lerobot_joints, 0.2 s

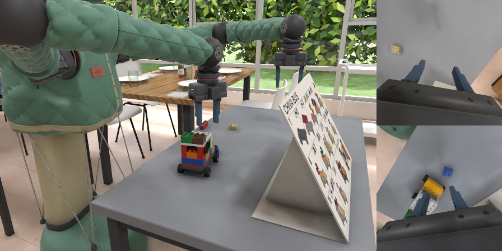R joints 114 52 -115 120 -80 78 108, 660 -223 867, -1 0 -100, 69 73 -1, 50. L joints 98 30 -92 82 -84 93 -39, 897 102 926, 0 0 -100, 100 -4 0, 67. Torso joints 494. Base. Camera 874 -1082 1154, -29 90 -32, 95 30 -2
{"right_j1.pos": 114.5, "right_j2.pos": 51.8, "right_j3.pos": -115.0, "right_j4.pos": 120.4, "right_j5.pos": -79.9, "right_j6.pos": 78.1, "right_j7.pos": 107.7, "right_grip.pos": 46, "left_j1.pos": 98.1, "left_j2.pos": 29.7, "left_j3.pos": -91.7, "left_j4.pos": 82.4, "left_j5.pos": -83.9, "left_j6.pos": 92.6, "left_j7.pos": -39.4, "left_grip.pos": 61, "t1.pos": 494.1, "forward.pos": 0.0, "left.pos": 0.0, "turn_left.pos": 0.0}

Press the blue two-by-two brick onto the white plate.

{"right_j1.pos": 112.7, "right_j2.pos": 49.6, "right_j3.pos": -115.6, "right_j4.pos": 120.1, "right_j5.pos": -81.6, "right_j6.pos": 76.0, "right_j7.pos": 119.1, "right_grip.pos": 46, "left_j1.pos": 98.1, "left_j2.pos": 29.7, "left_j3.pos": -91.7, "left_j4.pos": 82.4, "left_j5.pos": -83.9, "left_j6.pos": 92.6, "left_j7.pos": -39.4, "left_grip.pos": 61, "t1.pos": 494.2, "forward.pos": 0.0, "left.pos": 0.0, "turn_left.pos": 0.0}
